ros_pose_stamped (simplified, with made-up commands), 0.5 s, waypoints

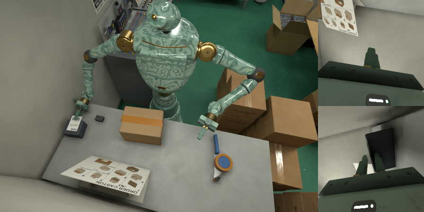R 442 -575 74, 99 -6 -13, -13 -1 -99, 21. L 469 287 240, 92 -37 -15, 37 93 0, 0. Base. Camera 803 134 1148, -47 -11 -87, -20 98 -2
right_pose: {position: {x: 0.4425, y: -0.5752, z: 0.0744}, orientation: {x: -0.519, y: 0.544, z: -0.484, w: 0.447}}
right_gripper: {position: 0.0210}
left_pose: {position: {x: 0.4690, y: 0.2871, z: 0.2401}, orientation: {x: 0.144, y: 0.745, z: -0.125, w: 0.640}}
left_gripper: {position: 0.0000}
base: {forward: 0.0000, left: 0.0000, turn_left: 0.000}

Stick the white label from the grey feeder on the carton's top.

right_pose: {position: {x: 0.4378, y: -0.5767, z: 0.0775}, orientation: {x: -0.543, y: 0.527, z: -0.454, w: 0.470}}
right_gripper: {position: 0.0641}
left_pose: {position: {x: 0.4696, y: 0.2859, z: 0.2403}, orientation: {x: 0.144, y: 0.745, z: -0.124, w: 0.639}}
left_gripper: {position: 0.0001}
base: {forward: 0.0001, left: 0.0002, turn_left: 0.001}
